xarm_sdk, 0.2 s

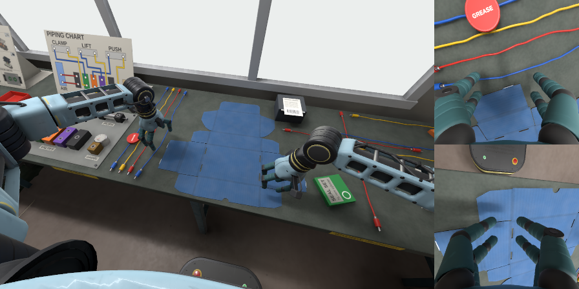R 412 -110 57, 0 27 -96, -3 96 27, 32, tips 18 -24 131, 19 24 131, -19 24 131, -19 -24 131. L 529 333 55, 9 4 -99, 95 -30 7, 85, tips 19 51 132, 19 -51 131, -19 -52 131, -19 51 131. Base. Head 11 52. Camera 127 15 579, 61 12 -78, 20 -98 0
right.set_servo_cartesian([412.1, -109.9, 57.2, 164.2, 0.6, -178.2])
right.set_gripper_position(240)
right.move_thumb(18.5, -23.9, 130.9)
right.move_index(18.6, 23.8, 131.1)
right.move_middle(-18.6, 23.8, 131.1)
right.move_ring(-18.6, -24.0, 131.1)
left.set_servo_cartesian([529.2, 332.8, 55.0, 175.8, -3.9, 72.8])
left.set_gripper_position(649)
left.move_thumb(18.6, 50.9, 131.5)
left.move_index(18.6, -50.5, 131.1)
left.move_middle(-18.6, -52.2, 131.2)
left.move_ring(-18.6, 51.1, 131.1)
base.move(0.0, 0.0, 0.0)
head.move(11.3, 51.6)

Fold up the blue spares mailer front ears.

right.set_servo_cartesian([391.4, -137.8, 54.3, 154.1, 0.3, -179.3])
right.set_gripper_position(242)
right.move_thumb(18.5, -23.7, 131.1)
right.move_index(18.6, 23.9, 131.4)
right.move_middle(-18.6, 23.8, 131.4)
right.move_ring(-18.6, -23.7, 131.3)
left.set_servo_cartesian([508.9, 316.8, 54.3, 173.2, -0.8, 62.9])
left.set_gripper_position(490)
left.move_thumb(18.6, 39.9, 131.5)
left.move_index(18.6, -38.6, 131.1)
left.move_middle(-18.6, -40.2, 131.2)
left.move_ring(-18.6, 39.1, 131.1)
base.move(0.0, 0.1, 0.0)
